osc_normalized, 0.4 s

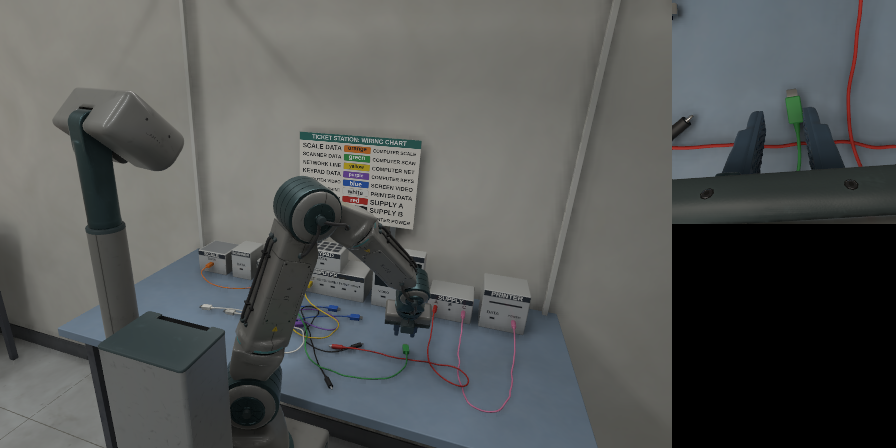R 442 -238 75, 49 10 -86, 19 -98 -1, 31. Base. Camera -502 -355 701, 89 30 -33, 33 -94 3

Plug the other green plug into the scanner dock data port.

[-0.025, -0.040, -0.109, -0.005, 0.013, 0.002, 0.44, 0.000, 0.000, 0.000]
